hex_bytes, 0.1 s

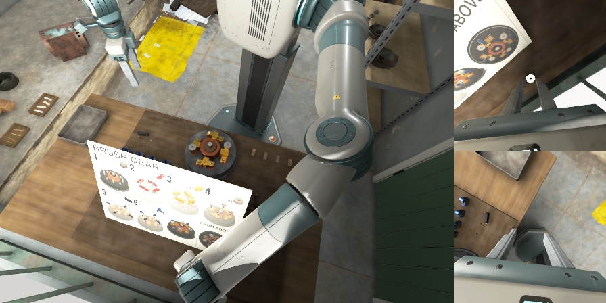R -318 593 592, 0 100 0, -9 0 100, 72. L -58 690 -71, -10 99 -9, 67 0 -74, 33. Base. Camera 746, 3 90 43, 100 -3 0

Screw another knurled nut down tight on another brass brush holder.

80080080080080080070B82680A84F7FE8027F2BD9800800800
